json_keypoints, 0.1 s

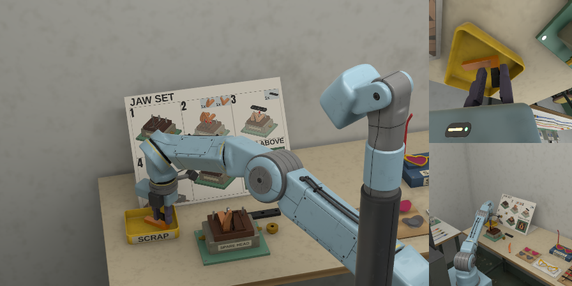R 639 409 860, 0 0 -100, -71 -71 0, 25. Base. Camera -777 531 1877, 85 -15 -50, -20 -98 -4
{"arm": {"points": [638.4, 409.1, 980.5, 654.4, 424.8, 860.5, 622.9, 393.1, 860.4]}, "base": [0.0, 0.0, 0.000]}

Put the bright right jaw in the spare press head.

{"arm": {"points": [636.2, 405.5, 1012.5, 653.3, 420.1, 892.5, 619.6, 390.7, 892.4]}, "base": [0.0, -0.1, 0.000]}
